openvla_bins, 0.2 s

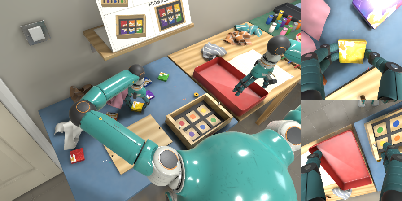R 456 -54 918, -4 62 78, -97 18 -19, 126, tips 0 -75 146, 12 74 147, -12 74 147. L -70 26 1059, -3 63 78, 97 19 -12, 53, tips 0 35 145, 12 -35 147, -12 -35 147. Base. Camera 862, 3 -63 -78

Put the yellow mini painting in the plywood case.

128 128 128 128 128 128 255 128 128 128 128 128 128 128 128 128 128 128 128 128 128 128 73 128 123 127 128 132 128 128 132 128 128 128 128
